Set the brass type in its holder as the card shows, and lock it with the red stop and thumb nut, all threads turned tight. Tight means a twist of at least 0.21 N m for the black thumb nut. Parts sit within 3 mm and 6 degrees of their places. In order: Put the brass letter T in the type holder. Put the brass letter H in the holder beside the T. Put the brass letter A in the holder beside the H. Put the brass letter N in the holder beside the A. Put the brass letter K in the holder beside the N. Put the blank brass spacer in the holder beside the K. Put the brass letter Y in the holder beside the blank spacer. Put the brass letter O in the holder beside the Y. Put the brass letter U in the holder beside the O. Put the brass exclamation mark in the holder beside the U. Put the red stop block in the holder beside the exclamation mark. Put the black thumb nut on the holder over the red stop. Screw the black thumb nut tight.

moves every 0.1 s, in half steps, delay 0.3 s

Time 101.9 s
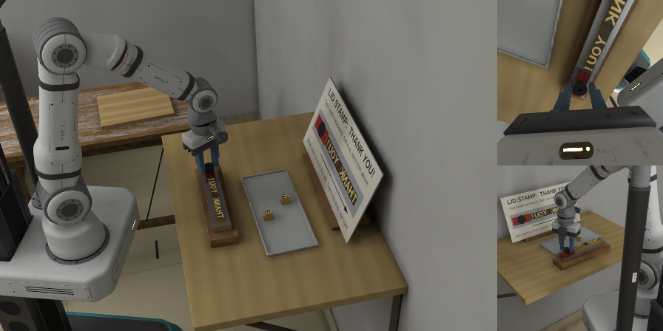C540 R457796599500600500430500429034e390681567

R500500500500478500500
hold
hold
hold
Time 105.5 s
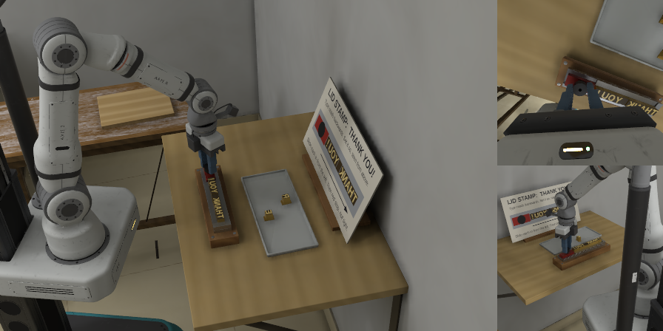C540 R457796599500600500560500420026e390681567

R500500500500500500508
hold
hold
R500498500500492500500
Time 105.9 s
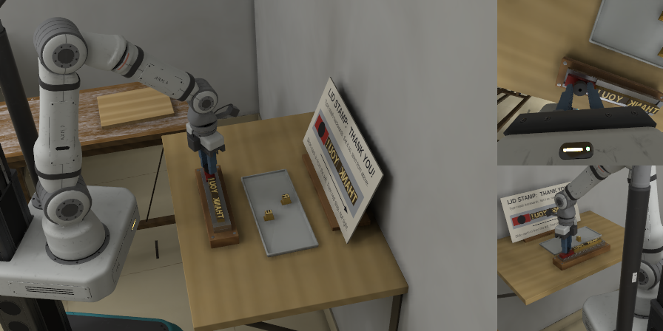C540 R457796599500600500559500419032e391681567

R500498500500452500500
R500498500500408500500
R500498500500382500500
R500498500500376500500
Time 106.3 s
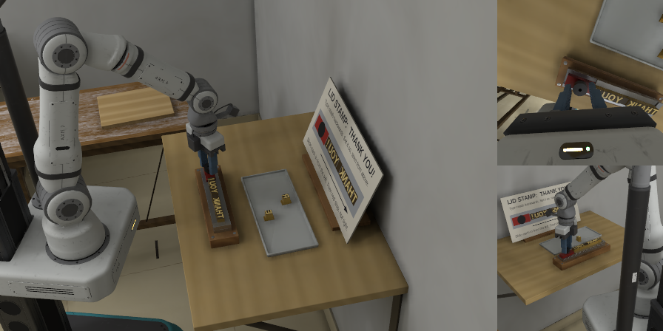C540 R457796599500600500563500422034e391681567

R500500500500374500500
R500500500500374500500
R500500500500374500500
R500500500500374500500
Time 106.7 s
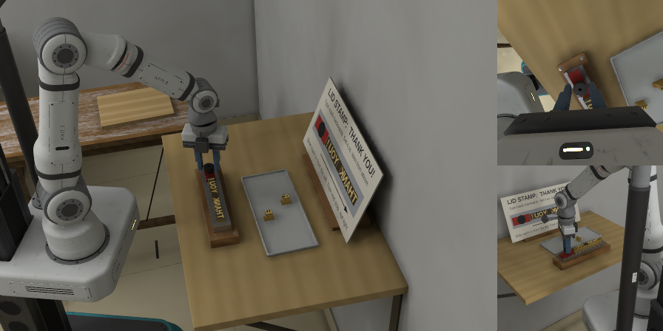C540 R457796599500600500600500493034e390681567

R500500500500374500500
R500500500500376500500
R500500500498376499500
R500500500498374499500
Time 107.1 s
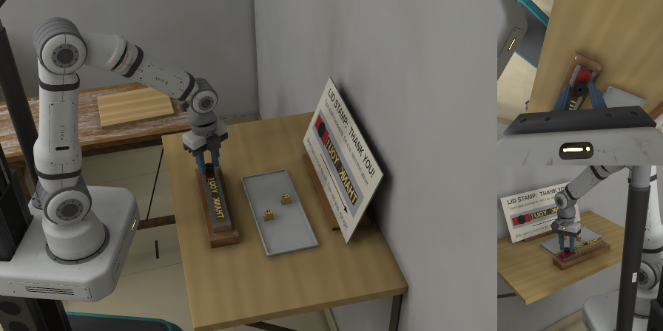C540 R457796599500600500568500573034e390681567

R500500500499374502500
R500500500499374502500
R500500500500374500500
R498498499500374500500
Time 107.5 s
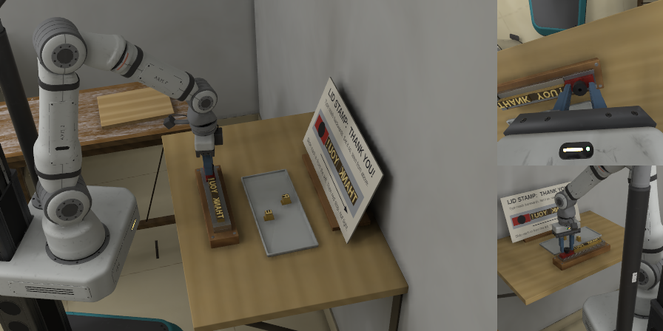C540 R457796599500600500486500599034e390681567

R498498499500374500500
R500500500500374500500
R500500500500376500500
R500500500498376499500
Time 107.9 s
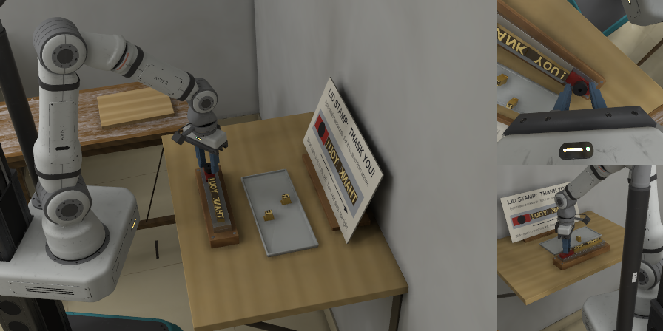C540 R457796599500600500414500551034e390681567

R500500500498374499500
R500500500500374500500
R500500500500374500500
R500500500500380500500
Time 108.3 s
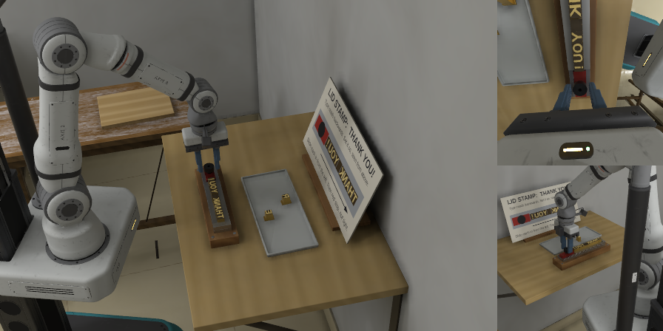C540 R457796599500600500406500466034e390681567

R500500500500404500500
R500498500500434500466
R500500500500466500500
hold
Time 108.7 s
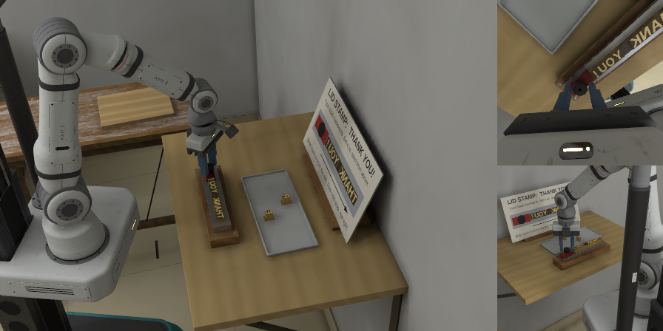C540 R457796599500600500464500407034e390681567

R500500500
hold
hold
R500500500500508500500
